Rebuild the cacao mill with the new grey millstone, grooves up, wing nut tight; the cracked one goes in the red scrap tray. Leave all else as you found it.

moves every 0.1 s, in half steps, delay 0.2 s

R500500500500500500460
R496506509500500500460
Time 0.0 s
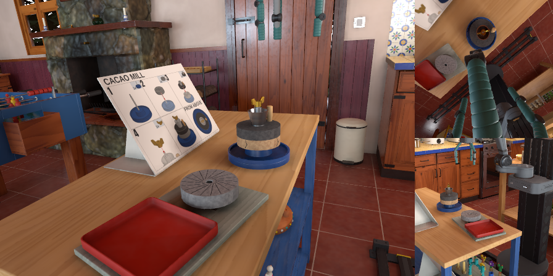C518 R538499420499600500543500590128e587433388

R492512523499500498460
R485524543499500498460
R477534562500498500460
R475540575501498502460
R474544582502498501466
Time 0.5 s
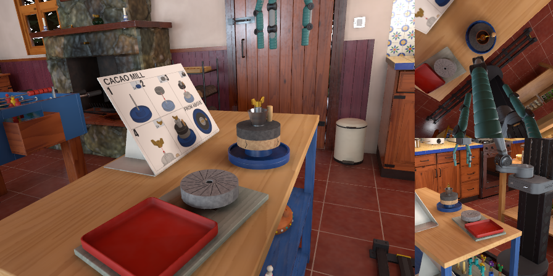C518 R536503427500600499542500591099e583434392

R475552577
R476562571
R480570557502498501500
R486574539
R493564521
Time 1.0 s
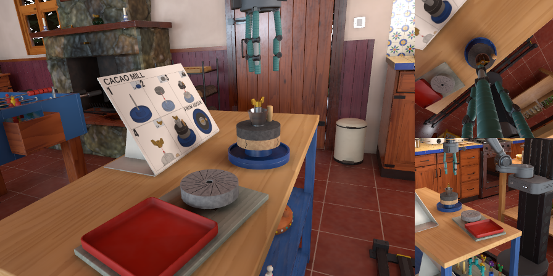C518 R529518447501600499541500591060e572443406

R498548507
R498528501501498502500
R500510500
hold
hold
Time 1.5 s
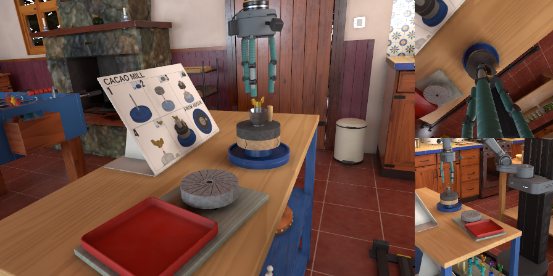C518 R527531451500600500540500592060e569447411

R500502500500500500480
R501516502
R501532502500498500500
R501538502
R500534500
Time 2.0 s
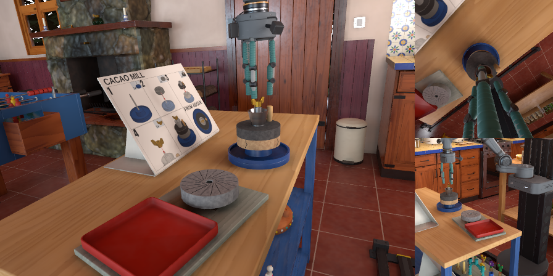C518 R528534452500600500540500592049e569448412

R500520500
hold
hold
R502500499501498502470
hold
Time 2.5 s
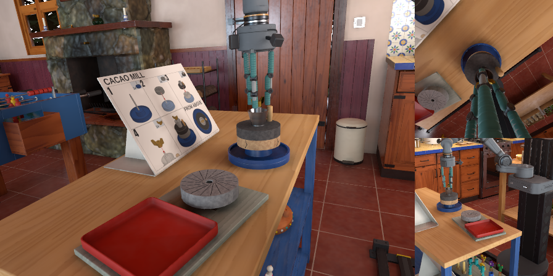C518 R527540452500600500539500592040e568449413

R500500500500500500500
hold
hold
hold
hold
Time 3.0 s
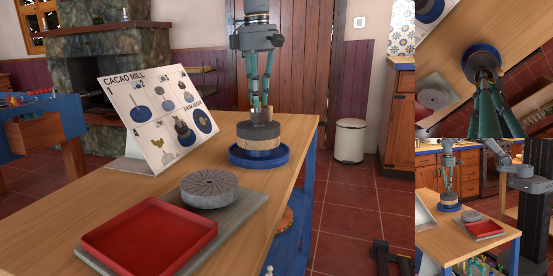C518 R528540452500600500538500592022e569449413

hold
hold
hold
R501498502500490500500
R501498502500476500500
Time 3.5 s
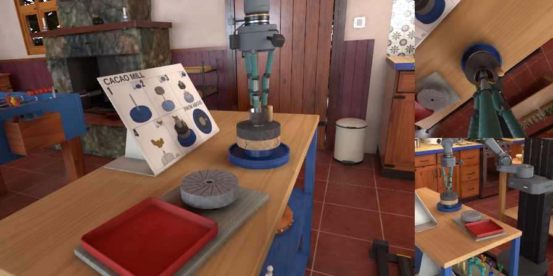C518 R528540452500600500538500592020e569449413

R501498502499454498500
R501498502499434498500
R501498502500422500500
R499498502499422498538
R499498502499450498500
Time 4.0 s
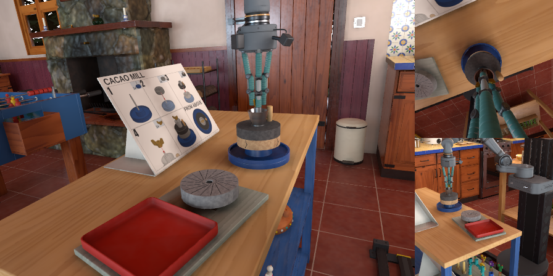C518 R528540452499600500500500600020e569449413

hold
hold
hold
hold
hold
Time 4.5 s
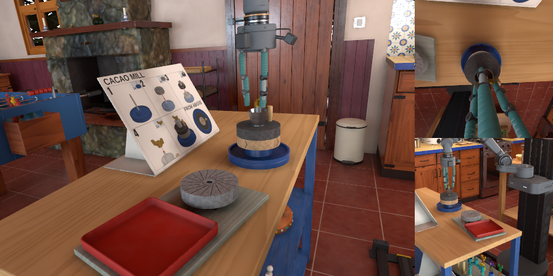C518 R528540452500600500470500596048e569449413

hold
hold
R488500493
R474500488500502500500
R468500496500506500500
R466502505500510500500
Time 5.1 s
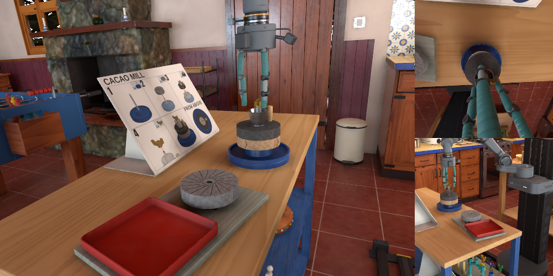C518 R527540451500600500471500596058e568450413

R462500498500512500500
R460500488501514502500
R467500476502514501500
R480500466502514499500e497498482
R500500461500514500500e514490482
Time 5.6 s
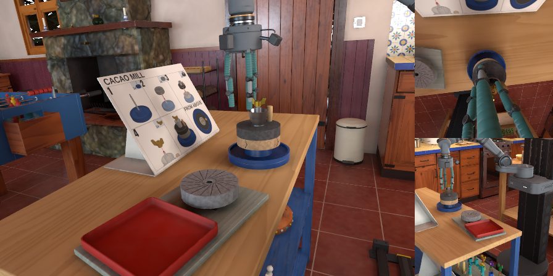C518 R517540450500600500480500598058e561453413

R518498466499514502500e524480483
R530498480499514502500
R538498494500516500500
R540500510499516498500
R534500526498514499500
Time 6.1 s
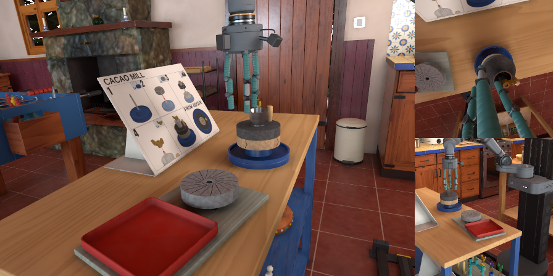C518 R518539442499600501493499600058e564449408

R519500540498514501500
R504500546500516500500
R483500550502514499500
R466502542502512499500
R459502524502512499500
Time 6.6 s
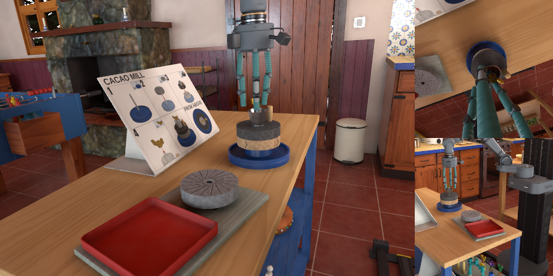C518 R525539448500600499508501600057e568450412

R455498504502514501500
R460498488502514501500
R468500475502514501500
R484500465502514501500
R502498460501514502500
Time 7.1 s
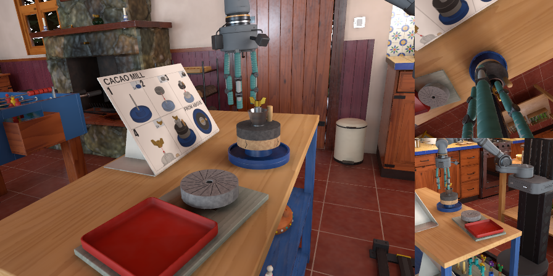C518 R515539453501600499522501598059e559456415

R521498470500514500500
R534500480500514500500
R541500497498516501500
R541498514498516501500
R534500532500514500500
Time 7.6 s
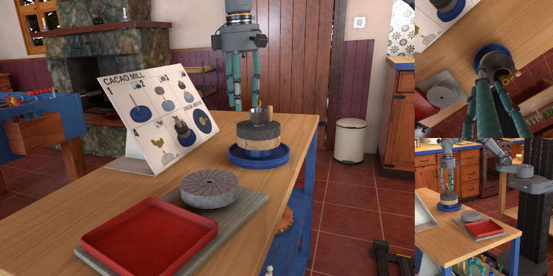C518 R517539445500600501535499594058e562450410

R522500542500514500500
R502498553502514499500
R485500552500514500500
R468502536502514499500
R460500519502514499500
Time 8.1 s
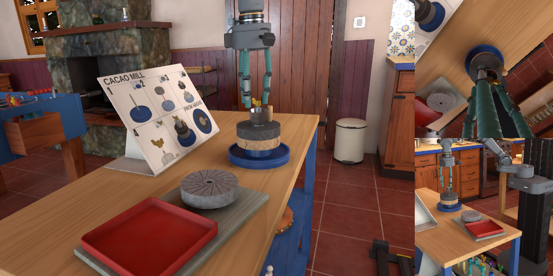C518 R524539453500600500548501588058e566451414

R457500503502512499500
R461500488502514499500
R474500472502514501500
R488498464501514502500
R509498464500514500500
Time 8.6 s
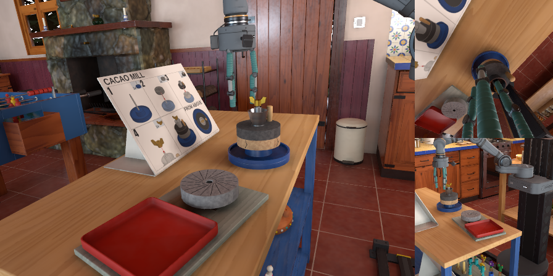C518 R515539457501600500560500580058e557458417

R525500470500514500500
R537500482498516501500
R543498499498516501500
R540498516500514500500e532496510
R534500532500514500500
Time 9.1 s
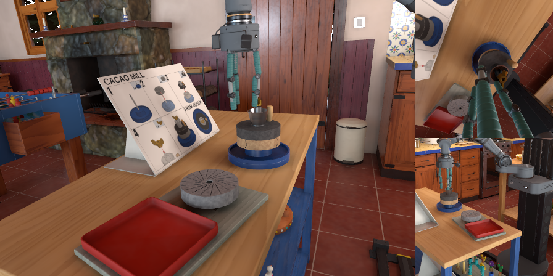C518 R517539449500600500570500571057e561451412

R523500548500514500500
R506500552500514500500
R485500543500514500500
R470500533500514500500
R461500517502514499500
